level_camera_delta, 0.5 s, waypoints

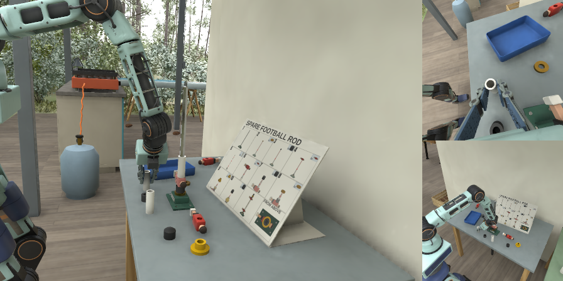R -199 406 1059, -19 80 57, 95 0 32, 23. Base. Camera 453, 2 23 97, 100 -7 0

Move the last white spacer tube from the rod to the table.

R500502500499500500533 B500500500
